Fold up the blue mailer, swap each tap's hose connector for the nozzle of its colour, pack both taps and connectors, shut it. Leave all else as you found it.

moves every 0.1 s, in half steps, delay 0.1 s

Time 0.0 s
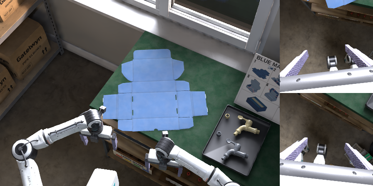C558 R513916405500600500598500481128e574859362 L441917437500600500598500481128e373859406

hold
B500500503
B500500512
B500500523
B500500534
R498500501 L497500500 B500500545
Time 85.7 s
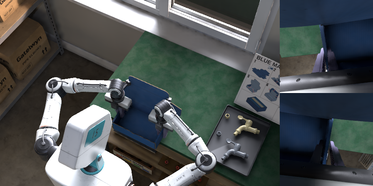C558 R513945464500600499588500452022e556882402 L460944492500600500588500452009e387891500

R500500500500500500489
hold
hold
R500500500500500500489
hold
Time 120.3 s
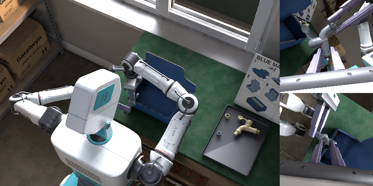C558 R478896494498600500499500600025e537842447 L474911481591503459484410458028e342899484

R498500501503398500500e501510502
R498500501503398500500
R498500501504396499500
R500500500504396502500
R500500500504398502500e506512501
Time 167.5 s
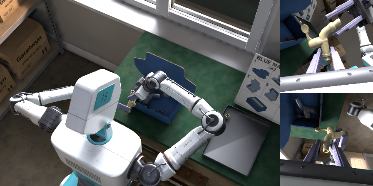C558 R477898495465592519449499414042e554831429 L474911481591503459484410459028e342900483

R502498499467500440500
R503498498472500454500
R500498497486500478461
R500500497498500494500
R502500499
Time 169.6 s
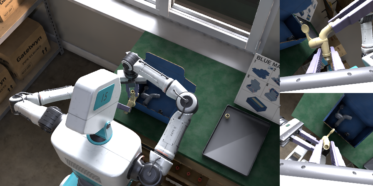C558 R478897494498600500599502512025e536836446 L474911481591503459485410459028e342899483

R498500501503392500500
R499500498503392500500
R500500500503392500500e504516502
R500500500503392500500
R498500501503392500500
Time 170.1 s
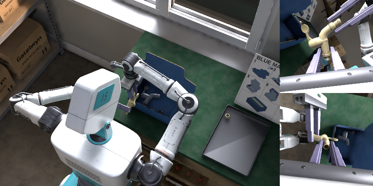C558 R478897494498600500539501592025e537841447 L474911481591503459485410459028e342899483

R498500501503392500500e501510502
R498500501503392500500
R500500500506392501500
R500500500506392501500
R500500500503392500500e503510500
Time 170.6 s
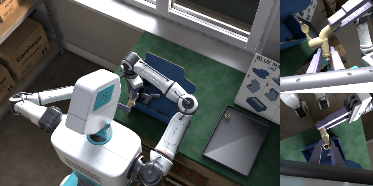C558 R478897494498600500433498574025e537846448 L474911481591503459485410459028e342899483

R498500501503400500510
R498500501503438500508
hold
R500500500501498502500
R500500500501508502500
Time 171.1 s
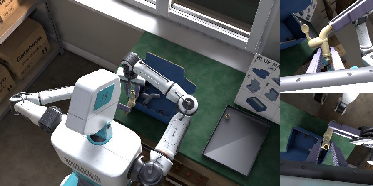C558 R478897494498600501403498524035e536847449 L474911481591503459485410459028e342900483

R500500500498544501500
R500500500498584501500e502486496
R500500500498602501500
R500500500498604501500
R502500499496604501500
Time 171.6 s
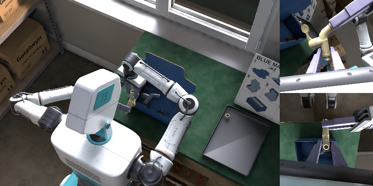C558 R478897494498600501436498577033e537845448 L474911481591503459484410459028e342900483

R500500500496604501500e499484496
R500500500498604501500
R500500500498604501500
R500500500497602500500
R500500500496602501500e498484497
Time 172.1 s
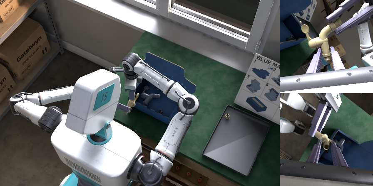C558 R478897494497600501521499598033e537842447 L474911481591503459485410459028e342900483

R499500498497604502500
R500498500498604501500
R500500500497604500500e496480495
R500500500496604501500
R500500500498604501500
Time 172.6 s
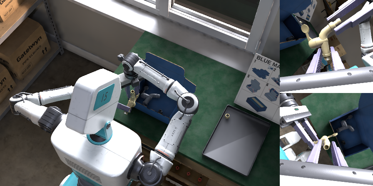C558 R478897494498600501593502535033e537837446 L474911481591503459484410459028e342899483

R500500500498604501500e497480492
R500500500498604501500
R500500500498596501500
R500500500498558501500
R500500500498520501500
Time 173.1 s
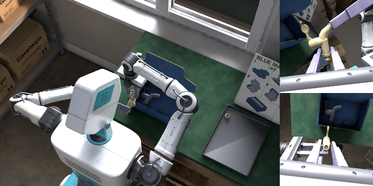C558 R478897494498600501582502442033e536833444 L474911481591503459484410459028e342900483

hold
hold
R500500500500498500467
hold
hold
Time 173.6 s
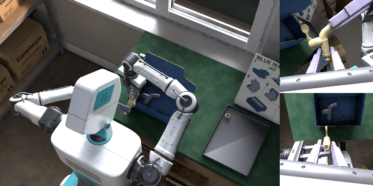C558 R478897494497600501576502435033e536832444 L474911481591503459485410459028e342900483

hold
hold
hold
R500500500500494500500
R500500500502456499500e501502502
R500500500502416499500
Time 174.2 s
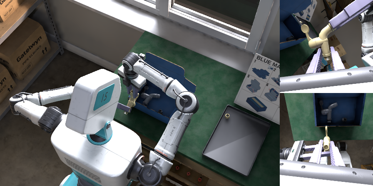C558 R478897494497600500578502437024e536833444 L474911481591503459485410459028e342900483

R500500500503400500500
R500500500503398500500e505518504
R500500500503398500500
R498498501503398500500
R500500500503398500500e502514503
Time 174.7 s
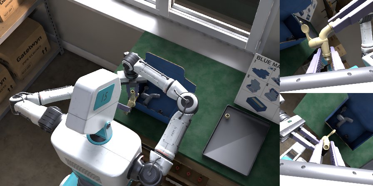C558 R478897494498600500597502522024e537837446 L474911481591503459485410459028e342899483

R500500500503398500500
R500498500503398500500
R500500500503398500500e501512504
R500500500504398499500
R500500500504398499500
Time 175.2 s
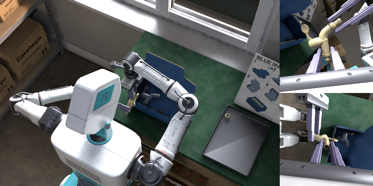C558 R478897494497600500526501597024e537842447 L474911481591503459485410459028e342899483

R500500500503398500500
R498500501504396499500e500508503
R498500501504396499500
R500500500504398499500
R500500500504398499500
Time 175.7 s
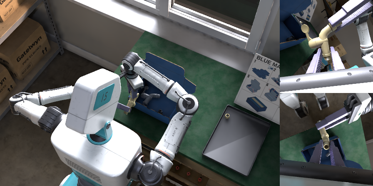C558 R478896494498600500441499581023e536845448 L474911481591503459485410458028e342899483

R498500501504398502500e503508500
R498500501504398502500
R498500501504398502500e504488495
R498500501504396502500
R498498501504404502510e503498498
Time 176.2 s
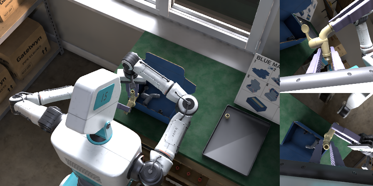C558 R478897494498600500400498496023e536846448 L474911481591504459485410459028e342899483

R500500500503442500500
R500500500501480502500
hold
R500500500500508503500
R500500500498546501500
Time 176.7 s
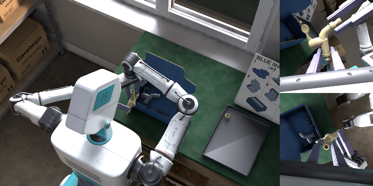C558 R478896494498600500412498452033e537846448 L474911481591503459484410459028e342900483

R500500500498584501500
R500500500498600501500
R500500500497602500500e499482496
R500500500497602500500
R500500500497602500500
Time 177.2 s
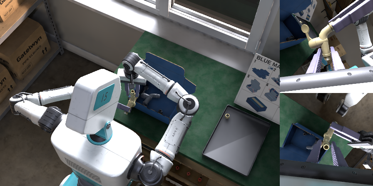C558 R478896494498600501405497531033e537843447 L474911481591503459484410459028e342900483

R500500500497602500500
R500498500498602501500e501482494
R500500500498602501500
R500500500498602501500
R500500500497602502500e498480494
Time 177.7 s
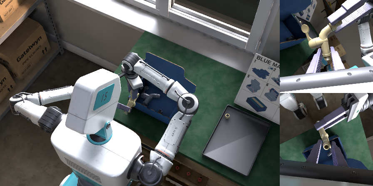C558 R478896494498600501474499596033e537839446 L474911481591503459484410459028e342899483

R500500500496604501500
R500500500497604500500
R499500498498602501500
R500500500498602501500e498482494
R500500500496602501500
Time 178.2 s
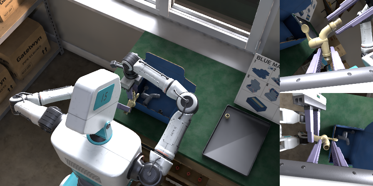C558 R478897494498600501559501581033e536835445 L474911481591503459484410459028e342900483

R500500500496602501500e494476492
R500500500498602501500
R500498500498602501500
R500500500498602501500e494478492
R500500500497602502500
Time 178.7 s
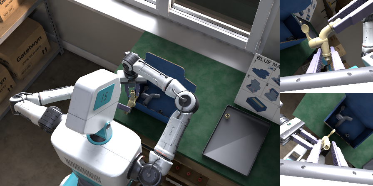C558 R478896494498600501599503486033e535828443 L474911481591503459484410459028e342899483

R500500500497596502500
R500500500497558500500e493482493
R500500500500520500500
hold
hold
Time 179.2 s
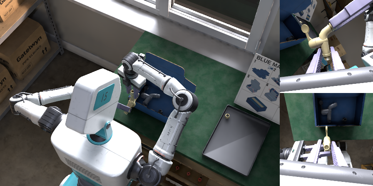C558 R478896494497600501576503435033e533824441 L474911481591503459484410459028e342899483

R500500500500498500467
hold
hold
hold
R499500498500492500500
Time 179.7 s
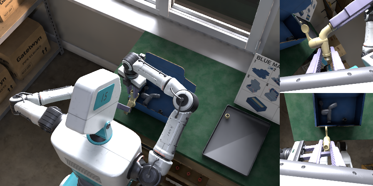C558 R478896494497600501576503435025e533825441 L474911481591503459485410459028e342899483

R499500498500456500500
R500500500502418499500
R500500500502402499500e506522508
R500500500502398499500
R500500500503396500500
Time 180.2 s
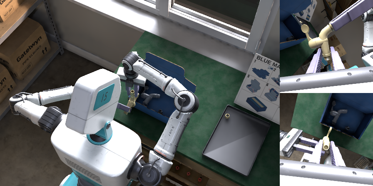C558 R478896494498600500600502492025e535830443 L474911481591503459484410459028e342900483

R500500500503398500500e506518505
R500500500504398499500
R498500501504398499500
R500500500503398500500e505520506
R500500500502398499500
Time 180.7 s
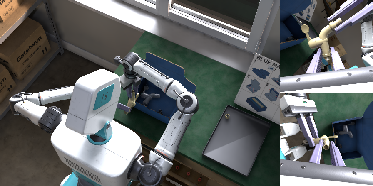C558 R478896494497600500561501579025e536836445 L474911481591503459485410459028e342899483

R500500500504398499500e502516506
R500500500504396499500
R500500500504396499500e502512503
R498500501504398499500
R498500501504398499500
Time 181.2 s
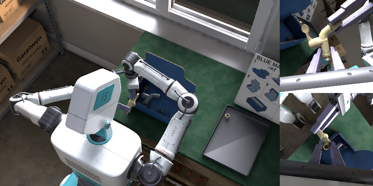C558 R478896494498600500467499595025e536840447 L474911481591503459485410459028e342899483

R498500501503398500500e503510500
R500500500504398502500
R500500500504398502500
R500500500504398502500
R500500500503398500500e500508503
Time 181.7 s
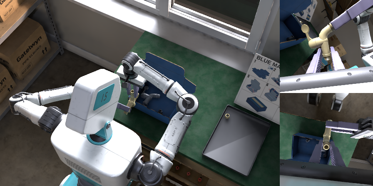C558 R478896494498600501406498534025e537843448 L474911481591503459485410459028e342899483

R498500501502396499500
R498500501502404499500
R500500500503442500500
R500500500501480502500
hold
